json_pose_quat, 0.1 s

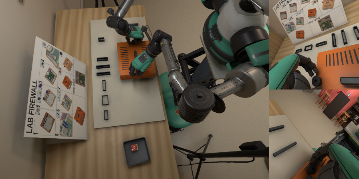R 447 -143 91, 1 1 -100, -94 -34 -1, 30, tips 15 24 125, 24 69 126, 6 70 126, -10 41 66, -21 39 59. L 449 40 92, 0 -1 -100, -88 -47 1, 32, tips 15 -24 124, 24 -70 125, 6 -71 125, -10 -40 66, -22 -39 59. Base. Camera 545 455 850, -8 -38 -92, -99 13 4
{"right": {"position": [0.447, -0.143, 0.091], "rotation": [0.005, -0.820, 0.573, 0.000], "gripper": 0.030, "thumb": [0.015, 0.024, 0.125], "index": [0.024, 0.069, 0.126], "middle": [0.006, 0.070, 0.126], "ring": [-0.010, 0.041, 0.066], "little": [-0.021, 0.039, 0.059]}, "left": {"position": [0.449, 0.040, 0.092], "rotation": [0.005, 0.858, -0.514, 0.001], "gripper": 0.032, "thumb": [0.015, -0.024, 0.124], "index": [0.024, -0.070, 0.125], "middle": [0.006, -0.071, 0.125], "ring": [-0.010, -0.040, 0.066], "little": [-0.022, -0.039, 0.059]}, "base": [0.000, 0.000, 0.000]}

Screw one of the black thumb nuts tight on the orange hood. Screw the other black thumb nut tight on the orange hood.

{"right": {"rotation": [0.003, -0.893, 0.449, -0.003], "gripper": 0.021, "thumb": [0.015, 0.030, 0.125], "index": [0.024, 0.064, 0.126], "middle": [0.006, 0.065, 0.126], "ring": [-0.010, 0.041, 0.065]}, "left": {"position": [0.448, 0.040, 0.092], "rotation": [-0.002, 0.922, -0.386, -0.003], "gripper": 0.025, "thumb": [0.015, -0.028, 0.124], "index": [0.024, -0.066, 0.125], "middle": [0.006, -0.067, 0.125], "little": [-0.021, -0.039, 0.059]}}
